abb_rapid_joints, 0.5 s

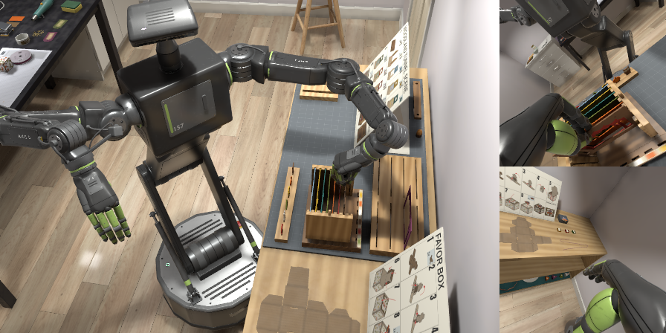R joints 16 114 13 122 104 -70 37, 374 -343 383, 0 0 -100, 100 0 0, 96, tips 15 -12 123, 21 106 124, 4 106 125, -13 107 122, -28 104 102. L joints 88 45 -82 64 122 -105 -109, 493 278 202, 6 -4 -100, 67 74 1, 0, tips 15 -39 125, 24 -52 126, 6 -53 126, -10 -42 59, -22 -41 54. Torso joints 465. Base. Camera 1189 -407 1332, -59 32 -74, 54 84 -7
T_ROB_R: MoveAbsJ [15.8,113.7,12.6,122.2,104.1,-70.0,36.7], vmax, fine, tool0;
T_ROB_R: g_MoveTo 96.0;
T_ROB_R: Set_thumb [14.9,-12.0,123.1];
T_ROB_R: Set_index [21.1,105.6,124.2];
T_ROB_R: Set_middle [3.9,106.3,125.3];
T_ROB_R: Set_ring [-12.5,106.7,121.6];
T_ROB_R: Set_little [-28.2,104.4,102.2];
T_ROB_L: MoveAbsJ [87.9,44.9,-82.3,64.1,121.8,-104.6,-108.5], vmax, fine, tool0;
T_ROB_L: g_MoveTo 0.0;
T_ROB_L: Set_thumb [14.6,-39.3,124.6];
T_ROB_L: Set_index [23.8,-52.2,126.0];
T_ROB_L: Set_middle [6.0,-52.5,125.6];
T_ROB_L: Set_ring [-10.3,-41.6,58.7];
T_ROB_L: Set_little [-21.6,-41.0,53.6];
Set_torso [464.7];
Set_base [0.0,0.0,0.0];

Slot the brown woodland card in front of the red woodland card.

T_ROB_L: MoveAbsJ [83.3,44.8,-82.1,63.2,120.0,-101.7,-111.7], vmax, fine, tool0;
T_ROB_L: Set_thumb [14.6,-41.3,124.6];
T_ROB_L: Set_index [23.8,-51.2,126.0];
T_ROB_L: Set_middle [6.0,-51.5,125.6];
T_ROB_L: Set_ring [-10.0,-41.5,59.2];
T_ROB_L: Set_little [-21.0,-40.5,53.9];
